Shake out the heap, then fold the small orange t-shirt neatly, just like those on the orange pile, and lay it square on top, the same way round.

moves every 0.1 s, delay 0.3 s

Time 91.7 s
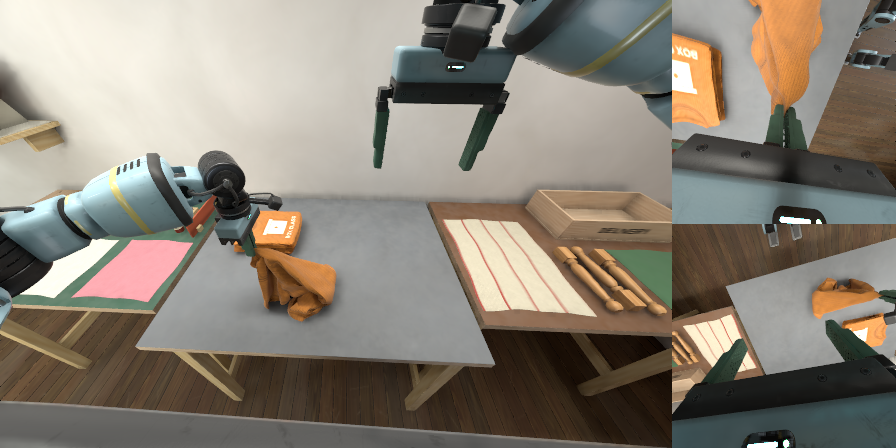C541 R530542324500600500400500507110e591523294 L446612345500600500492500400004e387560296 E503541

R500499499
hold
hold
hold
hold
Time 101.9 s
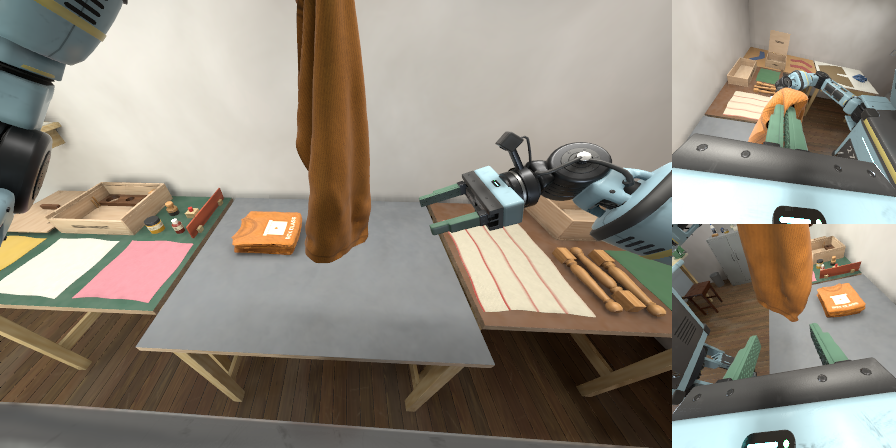C541 R542572333410542505504497600070e632557266 L491491341594534495494504400004e408530304 E503540

E499419
E500449
hold
hold
hold
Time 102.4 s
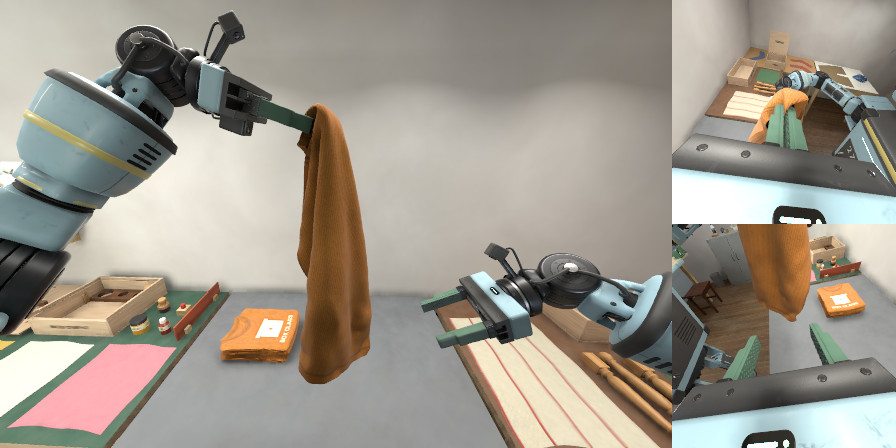C517 R542580333410542505504497600070e632566266 L491500341594534495494504400004e408538304 E503517

hold
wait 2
L501499501500496499500
L501500503500492499500
L501501505499487500500
L502500506499483501500
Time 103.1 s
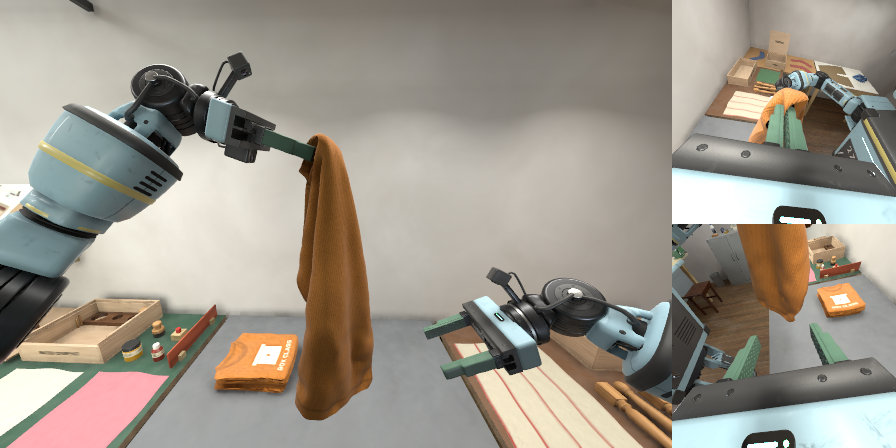C514 R542581334410542505504497600070e632567266 L491501341594534495494504400004e408539304 E503514

L502499506500482500500
L502500506500482500500
L501501507500481500500
L501500507500481500500
L500501506500482500500
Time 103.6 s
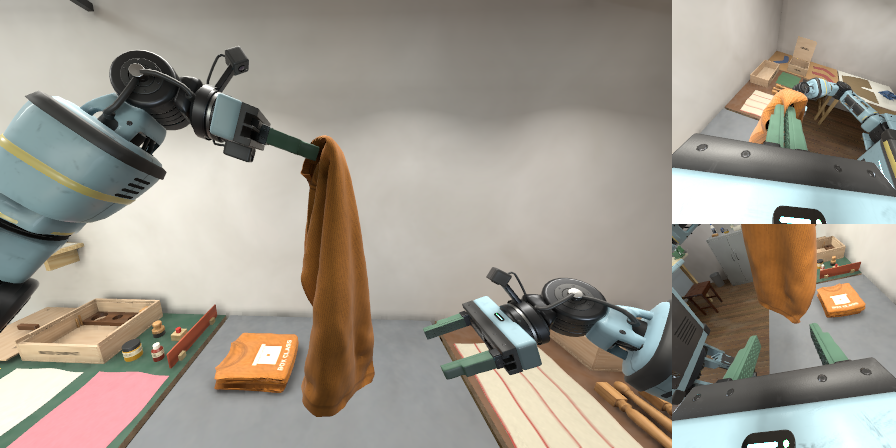C514 R542581334410542505504497600070e632567266 L492501344592534519519503402004e401538301 E503514

L500501506500482500500
L500500506500482500500
L500500506500481500500
L500500505499481500500
L500500505499482500500
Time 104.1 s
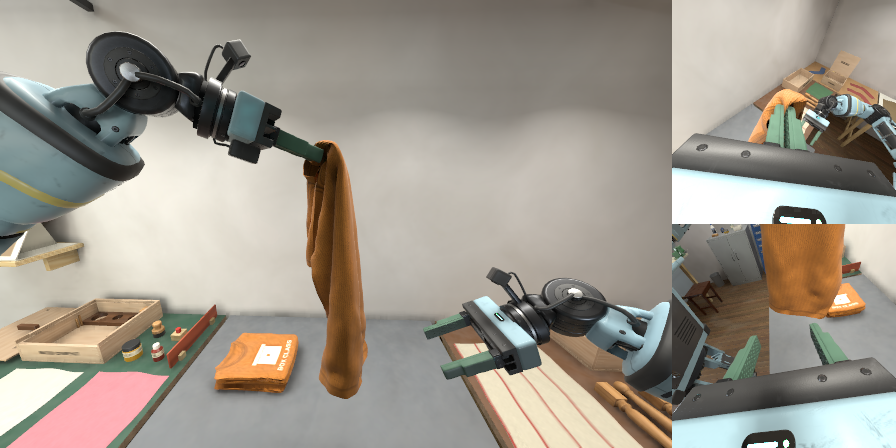C514 R542581334410542505504497600070e632567266 L492501348580534549551503414004e396533296 E503514

L500501505500482501500
L499501505500481501500
L498500505500481500500
L499500505500482500500
L499501504500482500500
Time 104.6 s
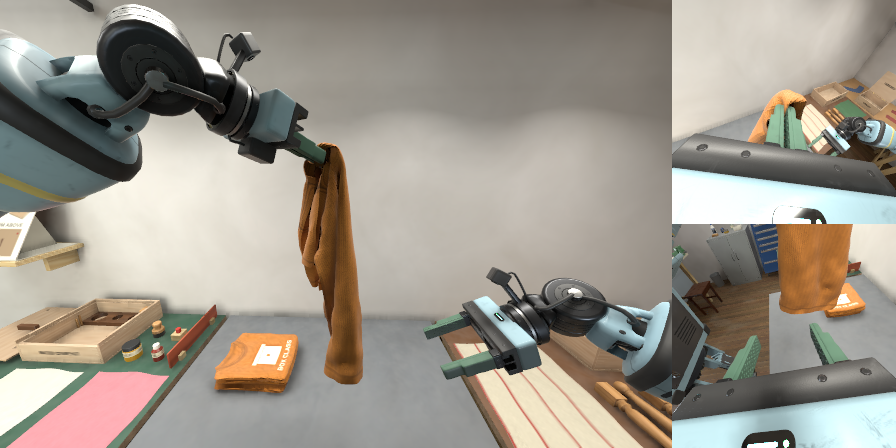C514 R542581334410542505504497600070e632567266 L492501351559534573577503437004e398524293 E503514

L498500504500482500500e518482497
L498500503500485500500e515486496
L499500501500489500500
hold
L499497500
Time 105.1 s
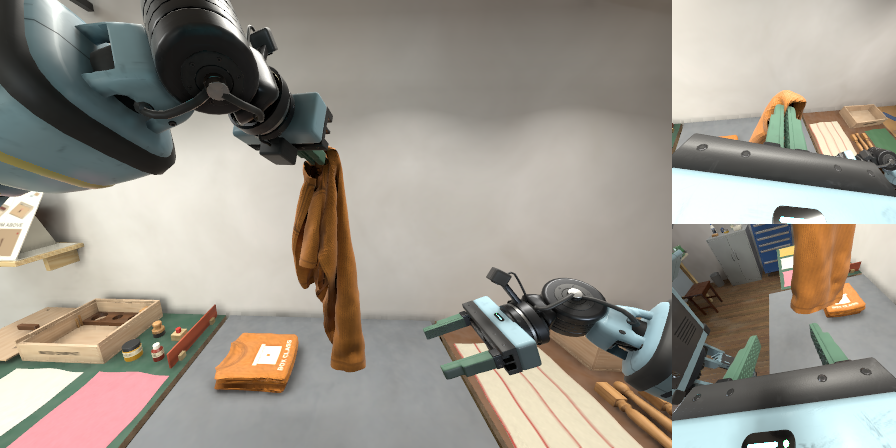C514 R542582334410542505504497600070e632567266 L491501353530534589594503467004e407516291 E503514

hold
hold
hold
hold
hold
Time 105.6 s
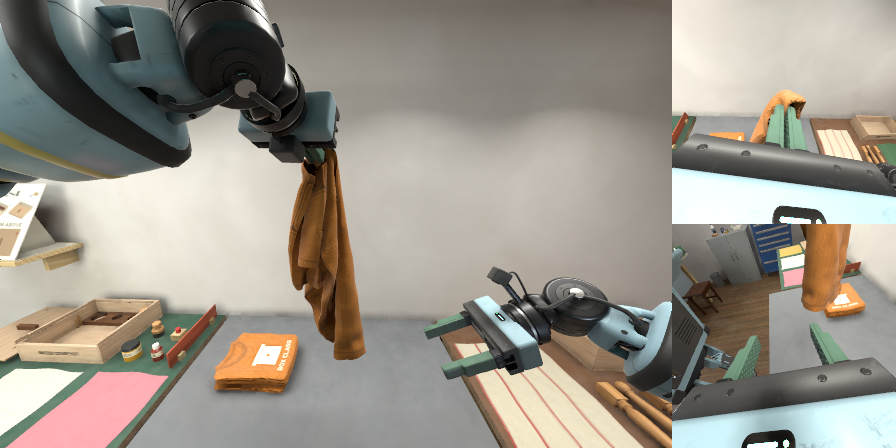C514 R542581333410542505504497600070e633567266 L491500353521534592597503476003e410513290 E503514

hold
L500547500500499500500
L500590501e480535516
L499546502e490516507
L500454500e509480491
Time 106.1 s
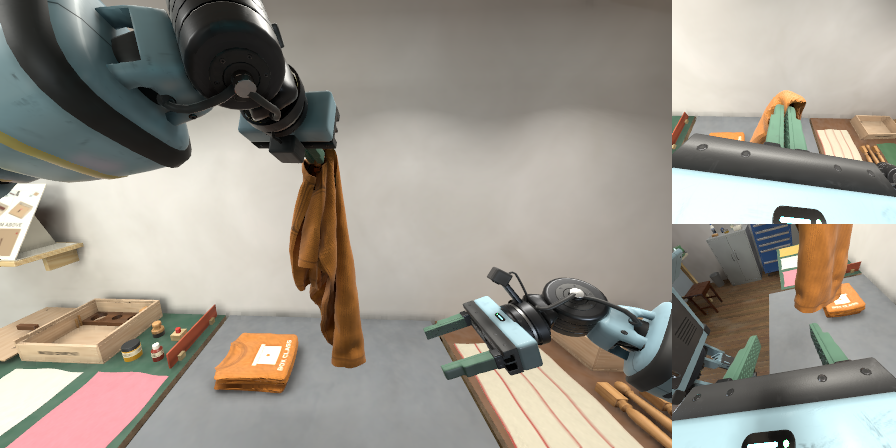C514 R542581333410542505504497600070e632567266 L491501353522534591597503476004e410513290 E503514

L502441496
L502518496
L499571503
L498512505e497503501
L500433501e513471486
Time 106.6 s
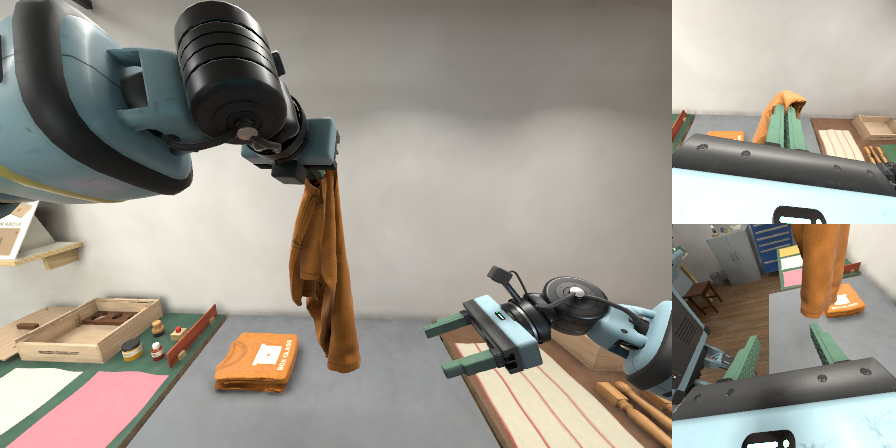C514 R542581334410542505504496600070e632567266 L491506353521533592597503477003e408515291 E503514

L503465494e506485492
Re500502501 L502552496e489520509
L498558505
L497472504
L500420498
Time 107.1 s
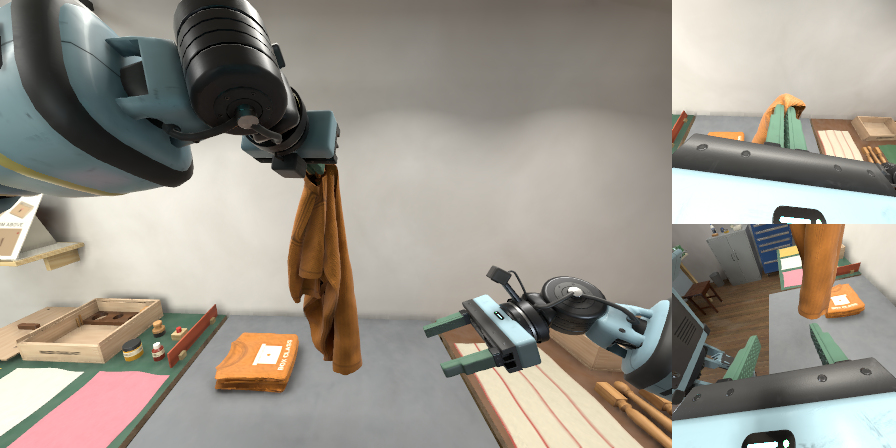C514 R542581334410542505504496600070e632567267 L491507353521533592597503477003e408515292 E503514

L504445493500501501500
hold
L498502504
hold
hold
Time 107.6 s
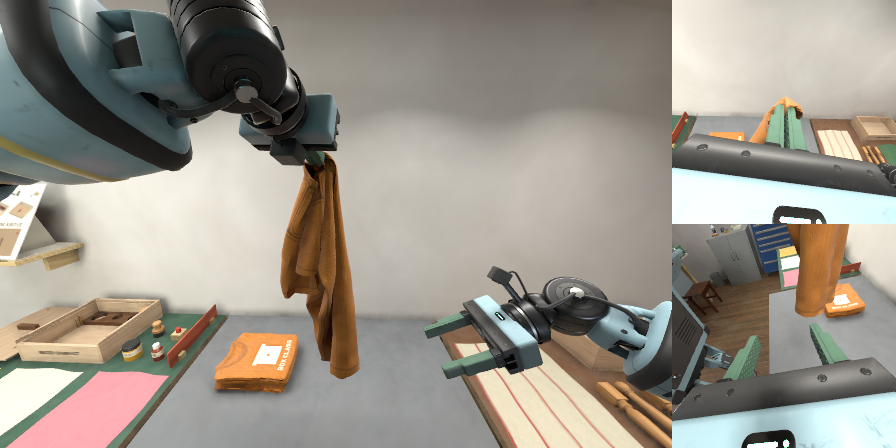C514 R542581334410542505504497600070e632567267 L491500353521534592597503476003e410513291 E503514

hold
hold
hold
hold
hold
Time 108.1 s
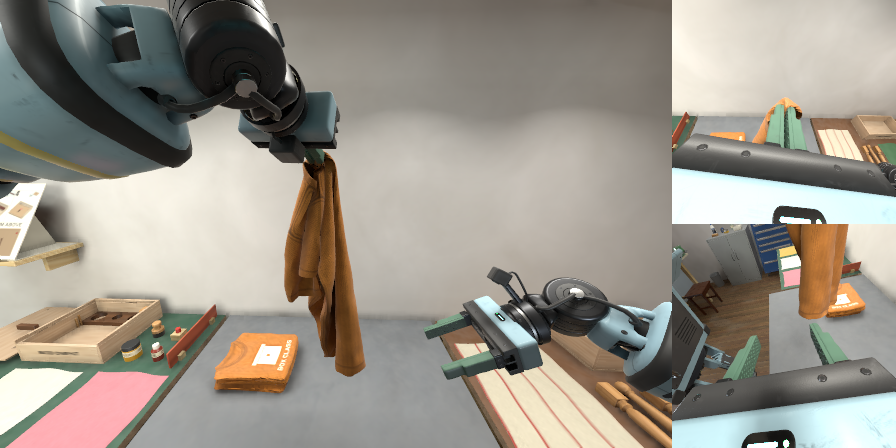C514 R542581333410542505504497600070e632567266 L491501353521534592597504476003e410513291 E503514

L500500500
hold
L500500501
hold
hold
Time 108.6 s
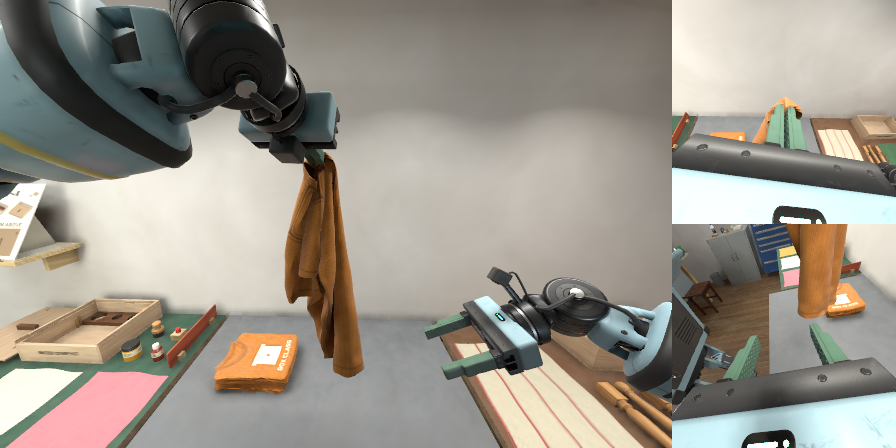C514 R542581333410542505504497600070e632567266 L491501353521534592597504476003e410513290 E503514

hold
hold
hold
hold
hold
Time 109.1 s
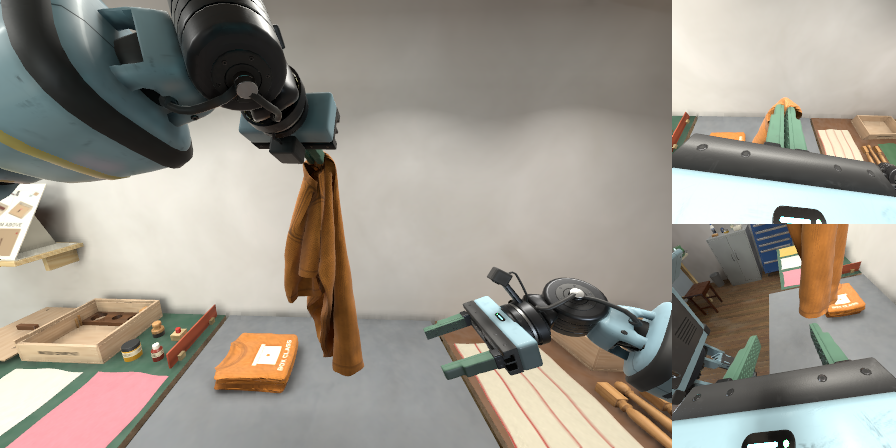C514 R542581333410542505504497600070e632567266 L491501353521534592597504476003e410513291 E503514

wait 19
R498499500501502501500 L500504501499497499500
R496497500501504503496 L500509503497494499500
R495496500501507505500 L501515505495491499500e511496501
R494495501502509506494 L501519506494489498500
R492495501502510506500 L501520507493488498500
R492496500502510506500 L500522508492488498500
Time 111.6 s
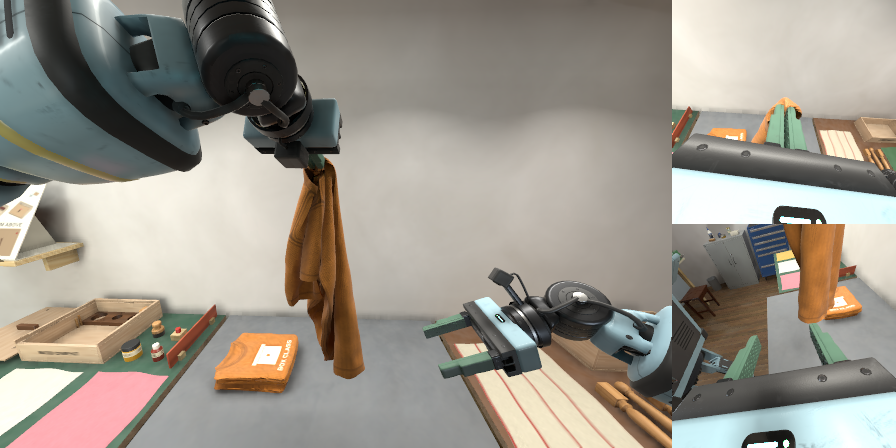C514 R541580333409540509508496600066e633567265 L491504354516537591598502482003e412513291 E503514

R492494500502510506500 L500520507493487499500
R493494500502510507495 L500520505493487499500
R493495500502511507500 L501520505493488498500
R493495501502511506497 L500520506493488498500
R493494501502510506500 L500520506493488498500
